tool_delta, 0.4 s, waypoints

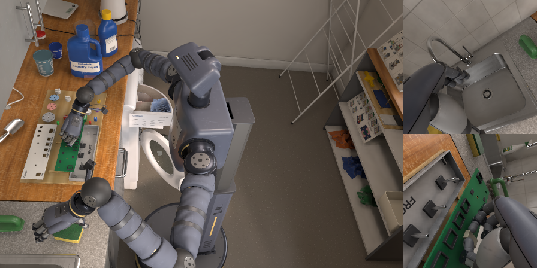R -403 1355 1049, -46 88 -8, 8 -5 -100, 3, tips 18 34 106, 18 58 108, 6 45 63, -10 43 56, -22 42 51. L -254 1029 496, 0 100 0, 99 0 17, 96, tips 15 12 123, 21 -106 124, 4 -106 125, -13 -107 122, -28 -104 102. Base. Camera 1431, 10 76 65, 99 -13 0

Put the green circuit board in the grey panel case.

R552500484502505499497t501510495i502489494m500500500r500500500l500500500 L500501500500500500500 B500500500
